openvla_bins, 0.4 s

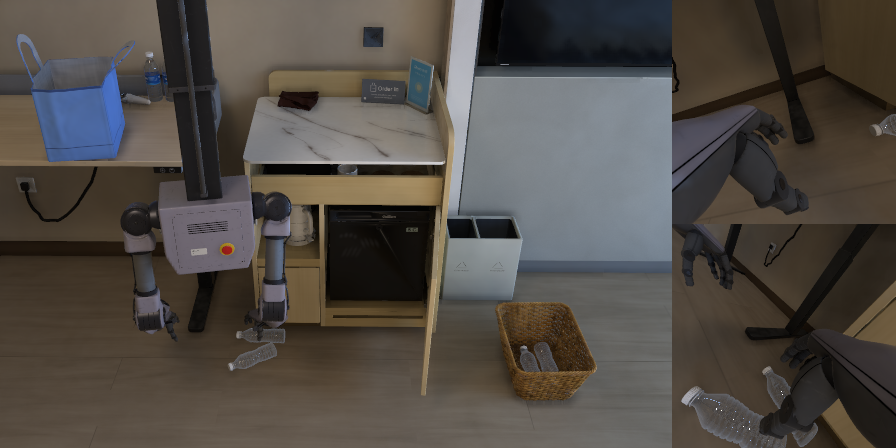R -336 433 2900, -20 73 66, -53 -65 55, 79, tips 15 0 124, 25 94 125, 5 94 125, -15 95 122, -37 92 108. L -660 435 2912, 29 68 68, 19 65 -73, 79, tips 15 0 124, 25 -94 125, 5 -94 125, -15 -94 122, -37 -92 108. Base. Camera 2141, 0 -83 -55

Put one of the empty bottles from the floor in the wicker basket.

128 151 143 128 128 128 211 128 128 128 128 128 128 128 128 128 128 128 128 128 128 128 128 151 143 128 128 128 211 128 128 128 128 128 128 128 128 128 128 128 128 128 128 128 128 128 128
